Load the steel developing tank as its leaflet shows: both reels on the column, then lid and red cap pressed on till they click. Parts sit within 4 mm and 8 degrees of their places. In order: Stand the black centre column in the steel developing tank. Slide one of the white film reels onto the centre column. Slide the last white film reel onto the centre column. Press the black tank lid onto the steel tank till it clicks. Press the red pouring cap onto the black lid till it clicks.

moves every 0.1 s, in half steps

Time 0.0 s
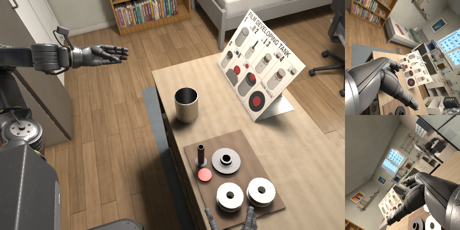C552 R518650293500486599600501500081t513490603i518589604m503590605r489590602l476588586e444701218 L450613399597519485494458409080t513510603i518411604m503411605r489410602l476412586e339619406

R499498497 L499498497
B502503494
B507509480
B514517462
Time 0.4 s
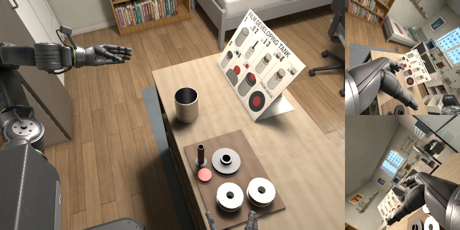C552 R519649290504486599600501496081t513490603i518589604m503590605r489590602l476588586e443701218 L454613398596519481491458410080t513510603i518411604m503411605r489410602l476412586e342619408

B519523447
B523527438
B523527438
R498500499 B520524446
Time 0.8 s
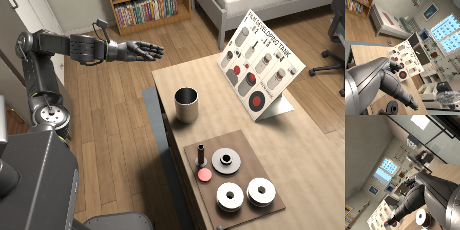C552 R525650280520486597598501479081t513490603i518589604m503590605r489590602l476588586e437701220 L479614397592519465476458413080t513510603i518411604m503411605r489410602l476412586e368619424

B514518460
B507509479
hold
L491496495
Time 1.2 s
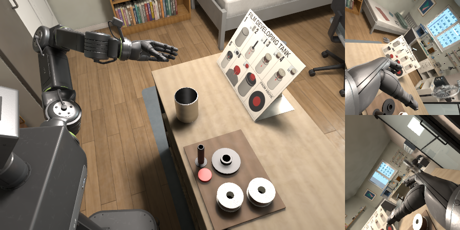C552 R525650276526486596597501474081t513490603i518589604m503590605r489590602l476588586e434701222 L486613395590519460471458414080t513510603i518411604m503411605r489410602l476412586e381619430

hold
hold
hold
hold
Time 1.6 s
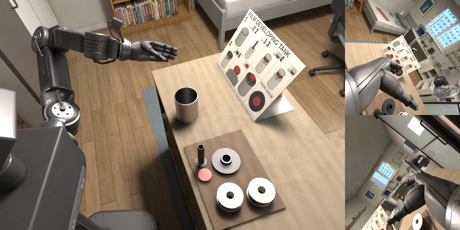C552 R526650276526486596597501474081t513490603i518589604m503590605r489590602l476588586e434701222 L486614395590519460471458414080t513510603i518411604m503411605r489410602l476412586e380619430

hold
hold
hold
hold
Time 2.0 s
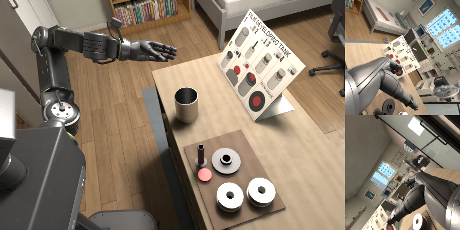C552 R525650276526486596597501474081t513490603i518589604m503590605r489590602l476588586e434701222 L486613395590519460471458414080t513510603i518411604m503411605r489410602l476412586e380619430

hold
L497498497498500499500
L498500489493504502500
L499504476482508502500e503494497
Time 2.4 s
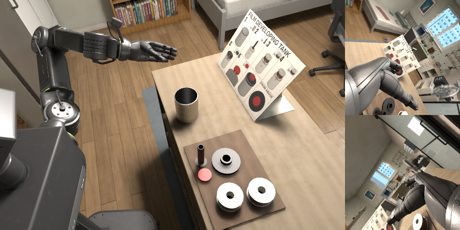C552 R525650276526486596597501474081t513490603i518589604m503590605r489590602l476588586e434701222 L486613394590518459470456415080t513510603i518411604m503411605r489410602l476412586e380619430

L502506462470512506500e504490500
L502508445454516508500e503484497
L500504429440520511500e508482497
L497500413426522514500e510478497
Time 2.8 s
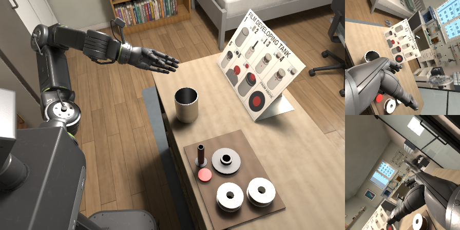C552 R525650276526486596597501474081t513490603i518589604m503590605r489590602l476588586e434701222 L486615385585510448466435432080t513510603i518411604m503410605r489410602l476412586e381617430

L495492402412524517500e512476496
L492480392395522522500e514472497
L491466389382520527500e516472498
L491448391369516533500e521470495
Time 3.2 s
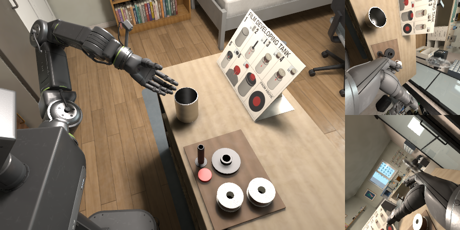C552 R525650276526486596597501474081t513490603i518589604m503590605r489590602l476588586e434701222 L485611368579487440472406483080t513510603i518411604m503410605r490410602l476412586e383613429

L492432398358512540500e525472497
L499418414347506546500e531474497
L509406433340500554500e535474498
L522404455334494563500e539476500
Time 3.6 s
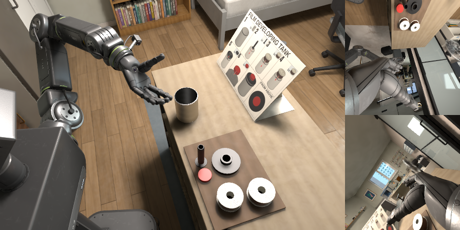C552 R525650276526486596597501474081t513490603i518589604m503590605r489590602l476588586e434701222 L485599356583466456493415552080t513510603i518411604m503410605r490410602l476412586e387607428

L536408480331488570500e544476498
L551424502330482578500
L562446522330474584500
L569476537335468589500e550484498
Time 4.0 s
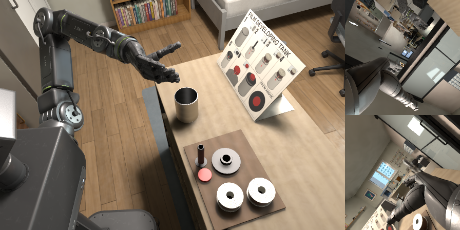C552 R525650276526486596597501474081t513490603i518589604m503590605r489590602l476588586e434701222 L495586356599486497504505600080t513510603i518411604m503410605r490410602l476412586e394602427

L571508544342462593500e552486499
L567540547349458596500e554490499
L556568543359454600500e552490499
L540592535371450600500e551492496
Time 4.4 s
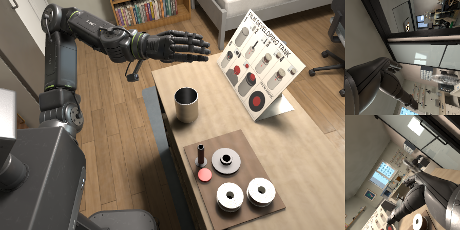C552 R525650276526486596597501474081t513490603i518589604m503590605r489590602l476588586e434701222 L506594364590544507462569562080t513510603i518411604m503410605r490410602l476412586e402599426

L520606525385448599500e546494496
L502614511398450598500e545494496
L483612500412452595500e541494494
L469606490427456590500e537494493
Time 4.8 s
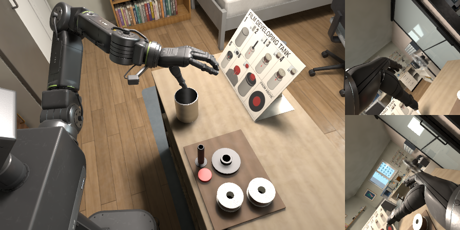C552 R525650276526486596597501474081t513490603i518589604m503590605r489590602l476588586e434701222 L506611366559581492420559512080t513510603i518411604m503410605r490410602l476412586e409599426

L460592487440460582500e534496494
L455578483453466572500e530498494
L455562483463472563500e526498495
L460548482474478550500e521498495
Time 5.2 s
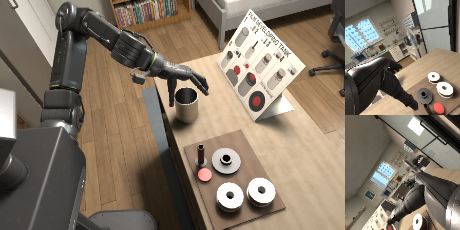C552 R525650276526486596597501474081t513490603i518589604m503590605r489590602l476588586e434701222 L498627363521594472403515479080t513510603i518411604m503410605r490410602l476412586e414599425

L467534485481484538500e517498496
L476520491489490524500e510498497
Le505498498
L493502497498498506500
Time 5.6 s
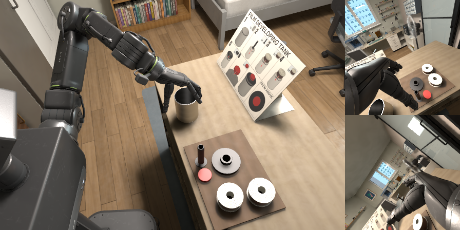C552 R525650276526486596597501474081t513490603i518589604m503590605r489590602l476588586e434701222 L494630361510594467404501473080t513510603i518411604m503410605r490410602l476412586e415599425

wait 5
L496498499
hold
hold
L496498499
Li501500500r500507501l500501501
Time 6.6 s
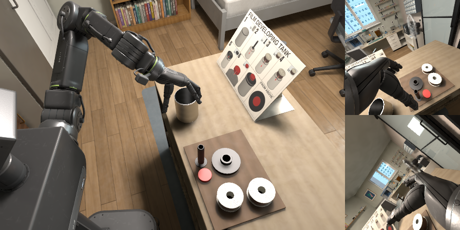C552 R525650276526486596597501474081t513490603i518589604m503590605r489590602l476588586e434701222 L494630361509594467404500473080t513510603i518411604m503410605r490410602l476412586e415598424

Lm501500500r500532497l501517506
Li502500500m502500500r501553476l505544499
Lr502547460l506553476
Lr501523459l504536460
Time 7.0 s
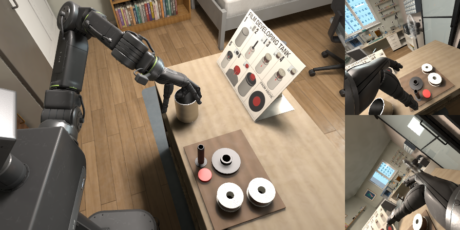C552 R525650276526486596597501474081t513490603i518589604m503590605r489590602l476588586e434701222 L494630361509594467404500473080t513510603i520411604m505410605r491466572l482464576e415598424

Ll501512467
hold
Lr500499497l501500497
L500506500t500495501i500508501m500506500r500500498l501500498
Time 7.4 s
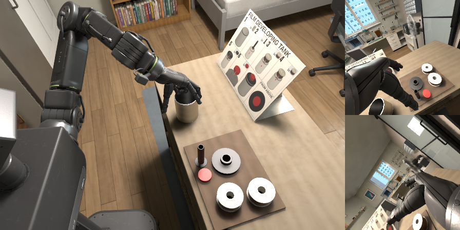C552 R525650276526486596597501474081t513490603i518589604m503590605r489590602l476588586e434701222 L494630361509594467404500473080t513511603i520411604m505411605r491466557l482468552e415598425

L503520499502502501500t500489501i500514501m500511500
L509542499506508500500t500489501i500514501m500512500
L516568498515518501500t500487500i500511500m500512500
L520590497521526502500t500488500i500511500m500512500
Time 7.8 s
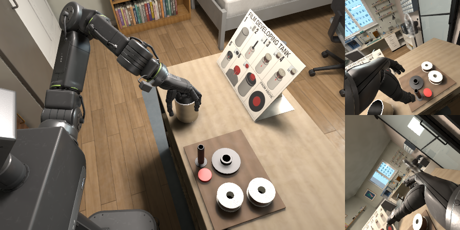C552 R525650276526486596597501474081t513490603i518589604m503590605r489590602l476588586e434701222 L496638361507595471402501478057t513496605i520428606m505425605r491466555l482468551e417599425

L525604497525532501500t500489500i500504500m500511500
L525610497528534500500t500495500i500504500m500505500e550510492
L525612497528536500500t500499500i500501500m500501500e556510487
L525614497528536500500t500496500i500504500m500502500r500500499l500500499e560508484
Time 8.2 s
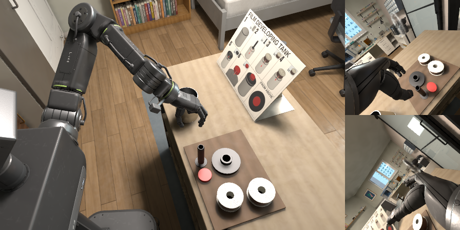C552 R525650276526486596597501474081t513490603i518589604m503590605r489590602l476588586e434701222 L500655361502599485400502497044t513489605i520433606m505432605r491466555l482468551e424600423

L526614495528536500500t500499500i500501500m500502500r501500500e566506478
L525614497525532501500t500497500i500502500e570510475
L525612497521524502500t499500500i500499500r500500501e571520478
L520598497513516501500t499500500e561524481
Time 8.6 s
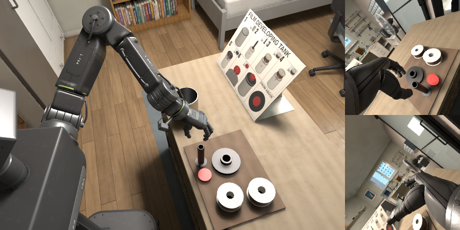C552 R525650276526486596597501474081t513490603i518589604m503590605r489590602l476588586e434701222 L504672361500600497401500513039t513487605i520435606m505434605r492466555l482468550e435601420

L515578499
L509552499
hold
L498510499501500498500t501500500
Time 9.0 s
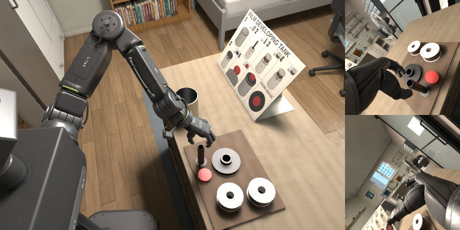C552 R525650276526486596597501474081t513490603i518589604m503590605r489590602l476588586e434701222 L506683361500600500401500516040t512487605i520434606m505434605r492466556l482468550e441605418

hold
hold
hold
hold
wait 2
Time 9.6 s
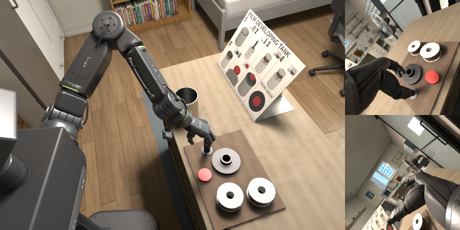C552 R525650276526486596597501474081t513490603i518589604m503590605r489590602l476588586e434701222 L506683361500600500401500516040t513487605i520434606m505434605r492466556l482468550e441605418

L505498510
L511498521
L522500538
L528500549
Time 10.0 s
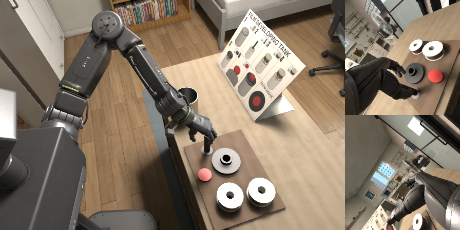C552 R525650276526486596597501474081t513490603i518589604m503590605r489590602l476588586e434701222 L508683364500600500401500516040t513487605i520434606m505434605r492466556l482468550e440605419

L532506555
L529514554t500497500i500504500m500503500
L519526540t500495500i500506500m500505500
L511536521m500505500
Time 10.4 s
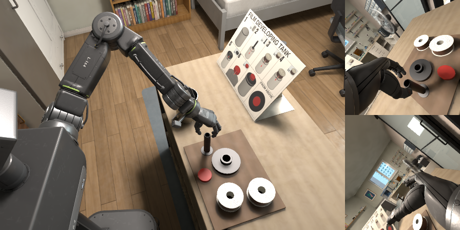C552 R525650276526486596597501474081t513490603i518589604m503590605r489590602l476588586e434701222 L513686372500600500401500516033t513484605i520438606m505438605r492466556l482468550e439607421

L503538508t500495500i500506500m500505500
L500536500t500496500i500506500m500505500
L496524499t500496500i500506500m500505500
Lt500495500i500506500m500505500
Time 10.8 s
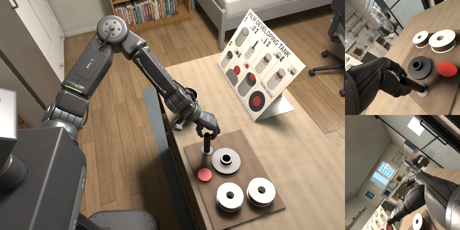C552 R525650276526486596597501474081t513490603i518589604m503590605r489590602l476588586e434701222 L513691373500600500401500516022t513479605i520445606m505444605r492466556l482468550e441610421

Lt499495500i500506500m500505500
Lt500499500i500503500m500501500
L498500499t500495499i500503499m500502499r500500499
Lt501490497i499504498m500504498r500500498l500499498
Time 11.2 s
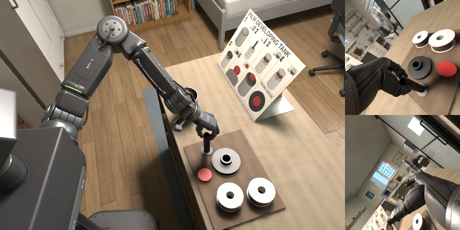C552 R525650276526486596597501474081t513490603i518589604m503590605r489590602l476588586e434701222 L513691373500600500401500516019t513478605i520447606m505445605r492466555l482468550e441611421

Lt501487496i499506498m500505498r500500497l501500498
Ll501500498
L498492499t501487497i499507498m500507498r500500498l501500498
L498480499t501488497r500500498
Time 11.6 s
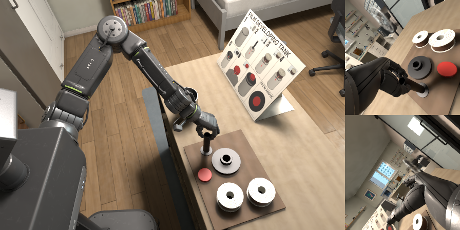C552 R525650276526486596597501474081t513490603i518589604m503590605r489590602l476588586e434701222 L513691373500600500401500516017t513477604i520448606m505445605r492466552l483467547e441611421

L498458499r500500498l500500498
L497434501
L495408507500494500500r500500498l500500498
L492388516500486500500
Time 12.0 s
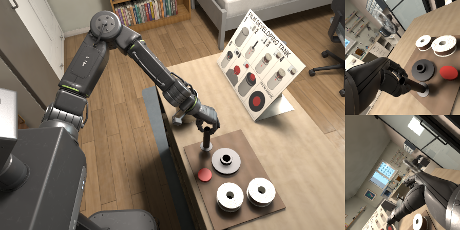C552 R525650276526486596597501474081t513490603i518589604m503590605r489590602l476588586e434701222 L513680373500600500401500515017t513477604i520448606m505446606r492467550l482467545e438606421

L484380535500476500500
L477382555500470500500r500499498l500499499
L467398580500464500500
L462418599500464500500e418528539
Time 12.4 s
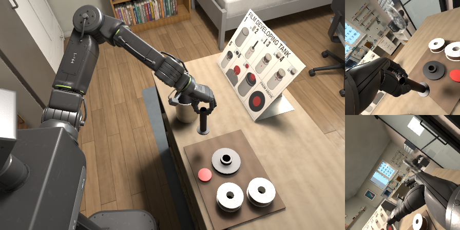C552 R525650275526486596597501474081t513490603i518589604m503590605r489590602l476588586e434701222 L510662383501600500400501498017t513477604i520448606m505446606r492466548l482466544e426602424

L456440614501462503500e421552544
L452456623501462503500e424572546
L451468627501462503500m499507497r500499499l500499499e430586542
L451476627502462501500e436582533
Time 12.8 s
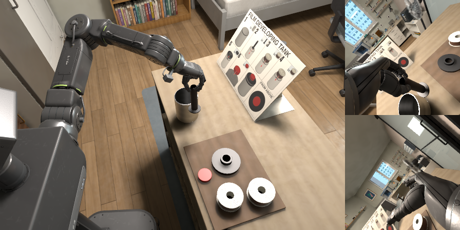C552 R525650276525486596597501474081t513490603i518589604m503590605r489590602l476588586e434701222 L504656400501600499402500480017t513477604i520448605m505446606r492465548l482466543e413613431

L455486618502468501500e441556520
L459496602502478501500e442514506
L466504581503486503500
L473512558
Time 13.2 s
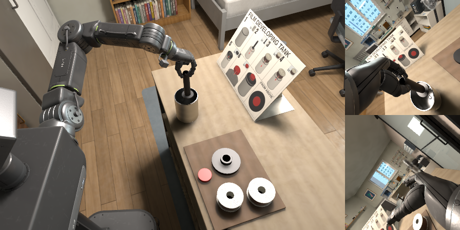C552 R525650276526486596597501474081t513490603i518589604m503590605r489590602l476588586e434701222 L497655419500600499406500466017t513477604i520448605m505446605r492465547l482465543e403619434

L482518536
L489522517
L493520506
L496512500
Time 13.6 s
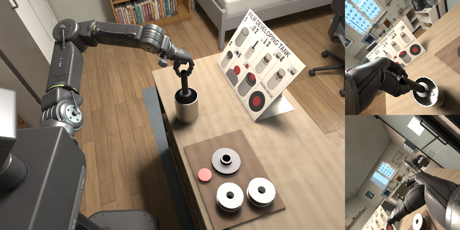C552 R525650276526486596597501474081t513490603i518589604m503590605r489590602l476588586e434701222 L495658422500600500406500465017t513477604i520448605m505446605r492465547l482465543e400617433

hold
hold
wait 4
L499514497501500498500
L500534496503500499500
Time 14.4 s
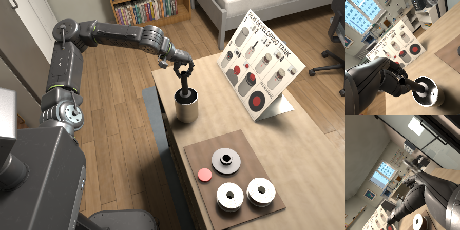C552 R525650276526486596597501474081t513490603i518589604m503590605r489590602l476588586e434701222 L495659422500600500406500465017t513477604i520448605m505446605r492465547l482465543e400617433

L501564496504500500500
L502588494504500500500
L500604496
L500610496
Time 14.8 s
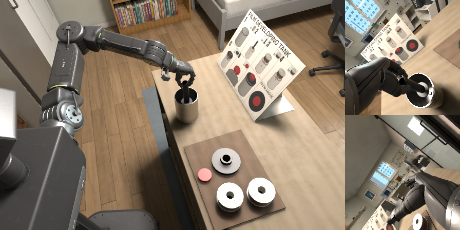C552 R525650276526486596597501474081t513490603i518589604m503590605r489590602l476588586e434701222 L496673422500600502406501465017t513477604i520448605m505446605r492465547l482465543e402620434

L497602497
L497586497
L497562497
L497542497
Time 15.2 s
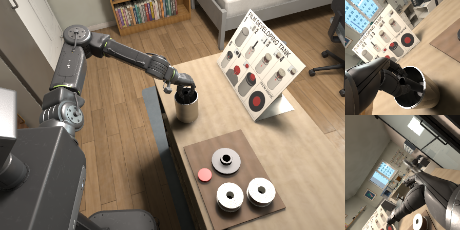C552 R525650276526486596597501474081t513490603i518589604m503590605r489590602l476588586e434701222 L496687422500600502406501465017t513477604i520448605m505446605r492465547l482465543e404624435

L496528499
L496522499
L498522499
L498520499
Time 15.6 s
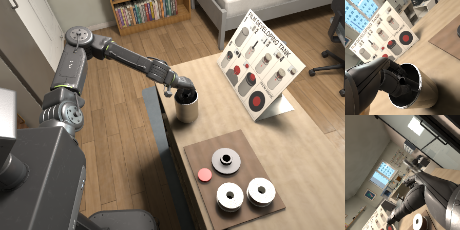C552 R525650276526486596597501474081t513490603i518589604m503590605r489590602l476588586e434701222 L496692422500600502406501465017t513477604i520448605m505446605r492465547l482465543e405626435

L499514497
hold
hold
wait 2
Lt501494499i499503499m500504499
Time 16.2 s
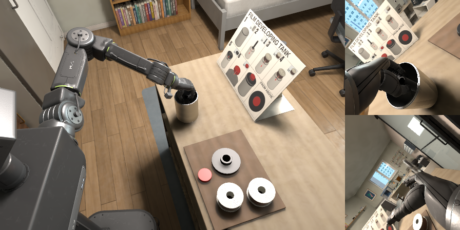C552 R525650276526486596597501474081t513490603i518589604m503590605r489590602l476588586e434701222 L496693422500600502406501465018t513478605i520448606m504446605r492465547l482465543e405627435

Lt501500500i500500501m500501500
Lt500501500i500499500m500499500
Lt500501500i500498500m500498500
Lt500502500i500498500m500497500
Lt500503500i500497500m500497500
Lt499506500i500492500m500495500r500501503l500501503
